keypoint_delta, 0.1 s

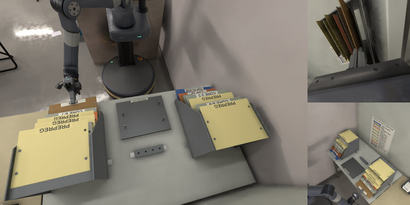R -362 731 353, 29 0 -96, 1 100 0, 1. Base. Camera 798, 7 89 45, 100 -8 0

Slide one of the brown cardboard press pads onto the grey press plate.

R492500553496502498496493498 B500500500
